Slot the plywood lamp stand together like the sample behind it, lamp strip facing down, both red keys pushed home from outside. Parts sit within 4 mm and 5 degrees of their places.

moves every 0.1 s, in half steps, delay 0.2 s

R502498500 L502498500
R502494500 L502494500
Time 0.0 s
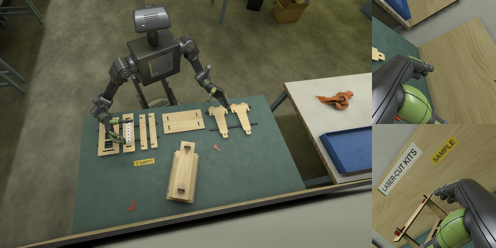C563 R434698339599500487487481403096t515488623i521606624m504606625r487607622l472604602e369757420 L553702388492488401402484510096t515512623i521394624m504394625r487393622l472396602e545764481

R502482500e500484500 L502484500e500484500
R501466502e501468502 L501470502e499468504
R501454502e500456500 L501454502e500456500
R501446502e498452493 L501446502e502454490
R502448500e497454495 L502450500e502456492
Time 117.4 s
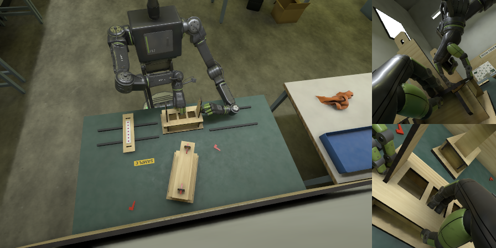C563 R502741396498600495520496402033t515522624i524570625m507570625r490543556l478542551e430671394 L534741396411542483542591507003t515462624i524445625m506444625r490458556l478459551e557724466

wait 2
Rt500511498i499495499m500493498 Lt502487496i498507498m500506498r500499500
Rt500499500i500499500m500499500 L496500501500500498500t499500500i500501500m500501500r500500499
Rt500498500i500502500m500502500 Lt500502500i500498500m500498500r500501500
R497496503t500496500i500504500m500504500 L498498501t500504500i500496500m500496500r500501500
R497492503t500490500i500511500m500510500r500499502l500499501 L501498502t500508499i501490499m500490500r500501502l500501501
R498486501t500490500i500513499m500514499r500497503l501498505 L508496502500500500500t500501500i500497499m500497500r500501504l501502502
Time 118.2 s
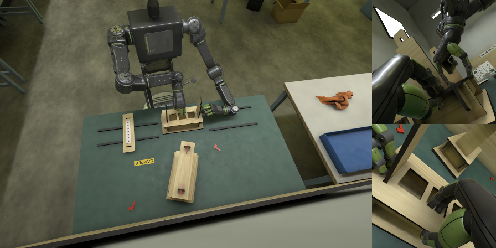C563 R502741396499600495520496402037t515520624i524572626m506572625r490543556l478542551e430672394 L534742396411543483542590507007t515465624i524443626m506443625r490459556l478459551e557724465

R497478495i500508500m500509500r500498506l500499503 L523492506t500511500i500488499m500489500l501501505
R498474491i500502500m500503500r500499504l501498505 L539488508t500506500i499494500m500495500r500500506
R501478480502502500500l500500503 L541486509506498501500t500517500i499483500m500484500l500500503
R502488468502504500500r500500502 L535484507512494503500t500521500i500479500m500479500r500500504l500500502
R502494461502504499500r500500502l500500502 L517482506522490504500m500482500l500500502
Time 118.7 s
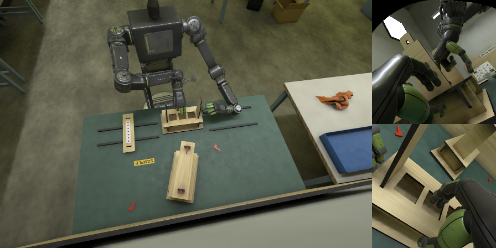C563 R502737394498600496519497402059t515510624i524584626m506584625r490540562l478540557e429669393 L542741397411542483541591509034t515477624i524428625m506429625r490460563l479460556e559721463

R501500463504504499500r500500502e492496498 L501480504530488506500i500491500r500500502
R500504475r500500502 L493478502533486508500l500500502e510520548
R499508487r500500502l501500501 L491478502533486508500e512520551
R499512496r500500502 L489480503535486507500
R498510500l501499501 L489476501533484507500
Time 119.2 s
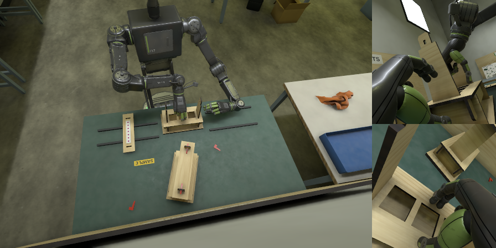C563 R503737387498600499517499401059t515510624i524584626m506584625r490540564l478540559e427669393 L544737398410542484535588533070t515495624i524411625m506411625r490460566l478460559e562723471

R498510501 L491478502533484508500
R498508501 L492480500535486509500
R498508501 L492480500535486507500
Rt500501500 L492480500535486507500
L494478500532486510500
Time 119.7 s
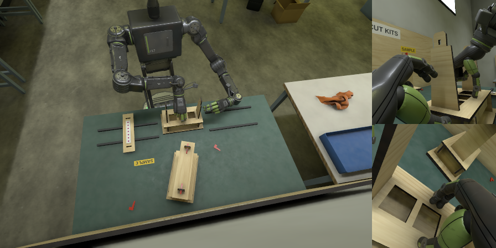C563 R503739386499600499517499401059t515510624i524583626m506584625r490540566l479539560e427670393 L541731398410540486523574564070t515495624i524411625m506411625r490460566l478460559e564727485

L496478499531488514500e517490529
L499476498530490518500
Rt500502501 L503476495530490520500
L505476495529490522500
L505476497529492524500
